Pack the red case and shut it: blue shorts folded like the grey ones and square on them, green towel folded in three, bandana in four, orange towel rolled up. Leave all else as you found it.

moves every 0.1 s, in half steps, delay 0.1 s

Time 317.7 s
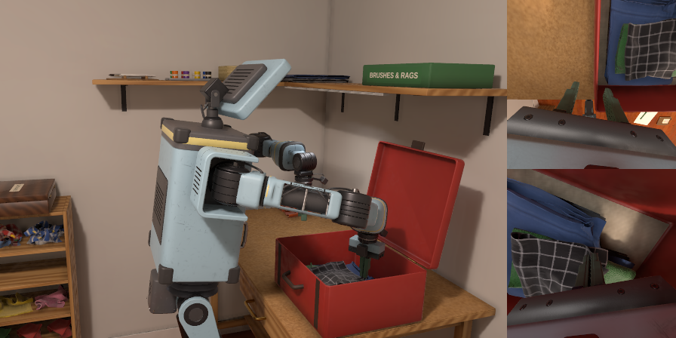C512 R596670598495600504578507437002e567590530 L547633646500600500511500401045e505574710

R504494490515500519500
R504498489519500521500
R502500488522500526500
R502500486522500526500
R504500489520500524500
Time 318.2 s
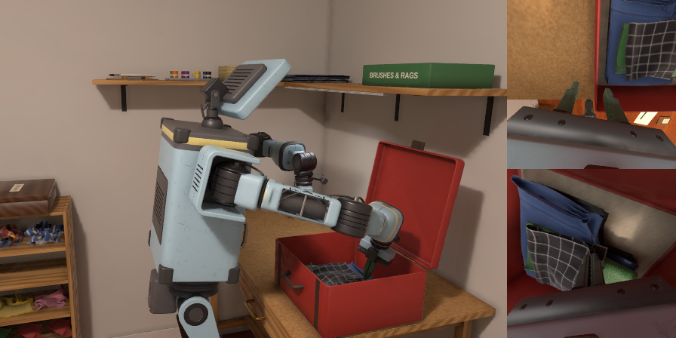C512 R597669594474594522573534441002e565595525 L547634646500600500511500401045e505574710

R501500492511500516500
hold
R500500502
hold
hold
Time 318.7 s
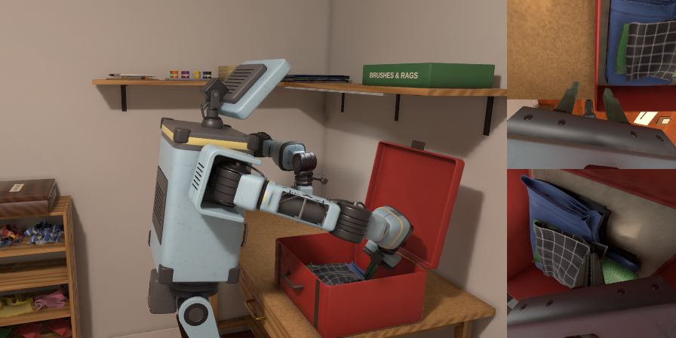C512 R597669593467591526571542443002e565596526 L547633646500600500511500401045e505574710

hold
R502502498495500493510
R505506497489500484512
R505506495485500481500
R505506495485500481508e506478501
R509504493483500479500
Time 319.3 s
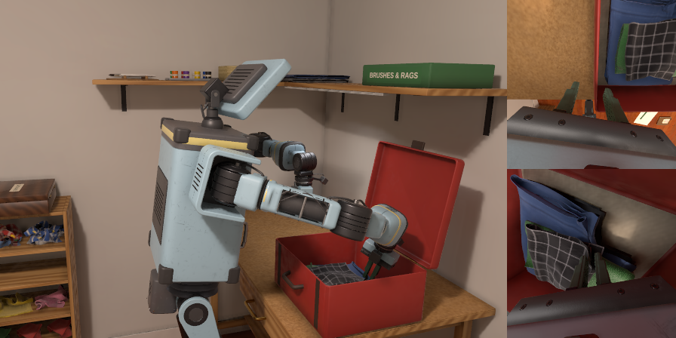C512 R598671593477596518575529440020e566593525 L547633646500600500511500401045e505574710

R509504493480500476508
R509504493478500474500
R509502493478500474500
R509502493482500477500
R507502493485500481500
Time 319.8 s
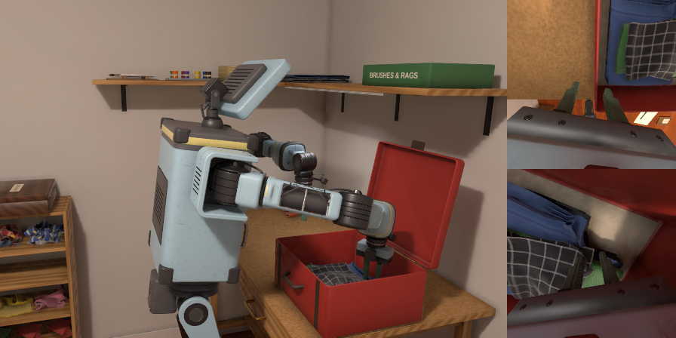C512 R601671591500600500578500438030e567588528 L547634646500600500511500401045e505574710

R507504493485500481500
R509504493485500483500
R514504488490500488500
R519502483493500491500
R521496483
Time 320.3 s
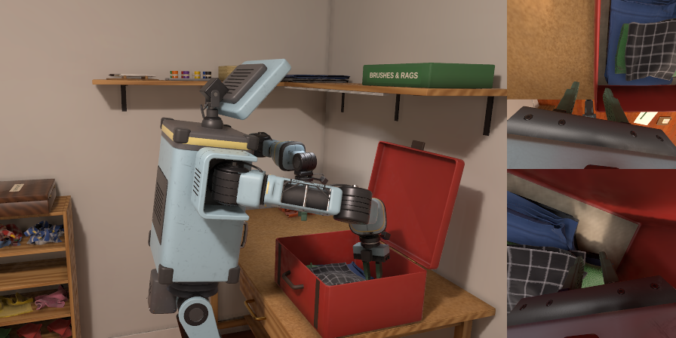C512 R604673588515598488577481439030e567586530 L547634646500600500511500401045e505574710

R516488487
R507476493502500502500
R500468500502500502503
R495464503502500502500
R493464505503500505500
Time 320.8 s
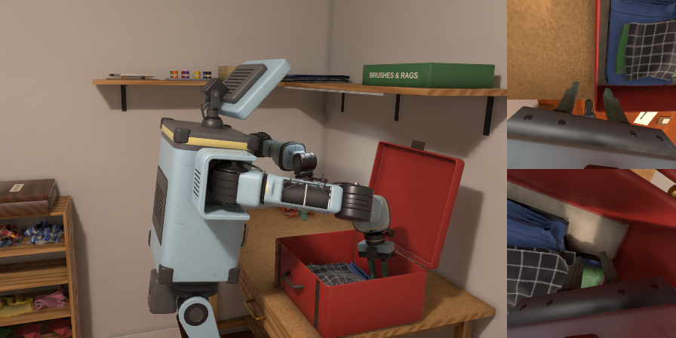C512 R606667586515598488577480439033e567583528 L547633646500600500511500401045e505574710

R495464505503500505500
R495466503503500505500
R495466503503500505500
R495468505501500504503
R497478504
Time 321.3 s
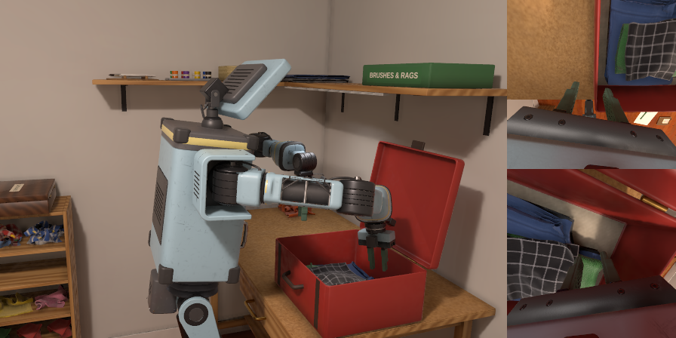C512 R605657587512599491577485438033e568578526 L547634646500600500511500401045e505574710

hold
hold
hold
hold
R483478507507504495504
R465456516514506492509
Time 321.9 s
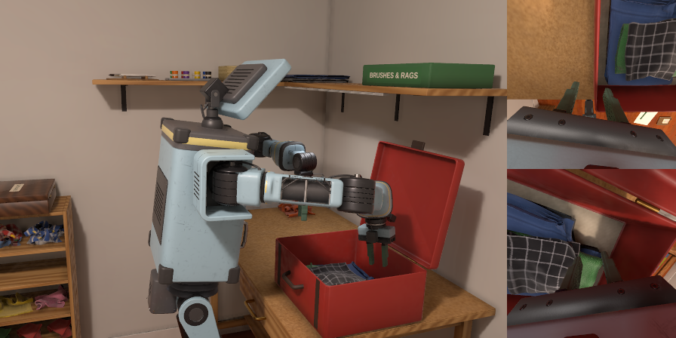C512 R603654588512599493577486437039e568577524 L547634646500600500511500401045e505574710

R458446519514506492500
R456450519514506492505e496470475
R458452519514506492500
R458454521514508492500
R450462534511518494500
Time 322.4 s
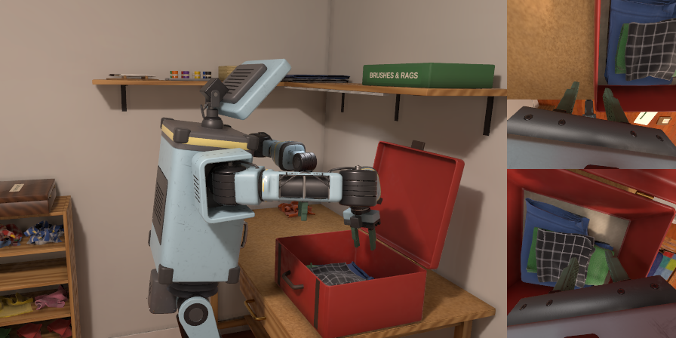C512 R591640594520598505571489431050e566570517 L547634646500600500511500401045e505574710

R444472545511528496500
R438478554509532495500
R443480551509532495500
R464486530506520499500
R490496509502506500500
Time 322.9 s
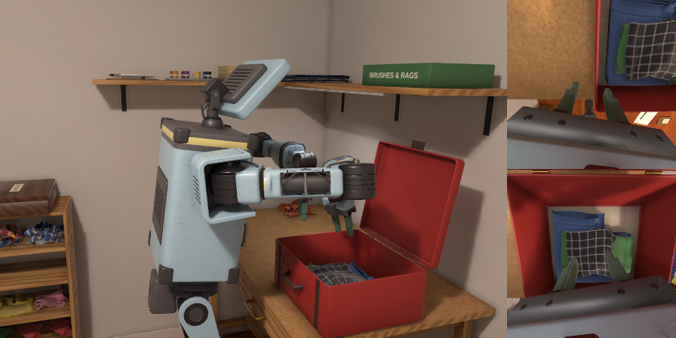C512 R577633606525597507551493414050e568568525 L547633647500600500511500401045e505574710

hold
hold
hold
B500503504
B500507512
